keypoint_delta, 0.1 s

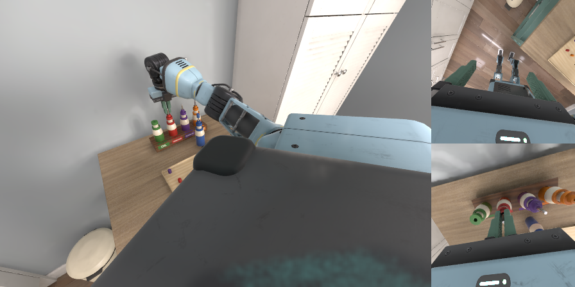R -232 362 641, -8 99 13, 81 -1 59, 7. L -319 147 -52, 0 100 0, 50 0 87, 110. Base. Head -60 42. Camera 1421, 0 67 74, 100 0 0

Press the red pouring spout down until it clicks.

R500511501505501504495501496 L500500500 B500500500
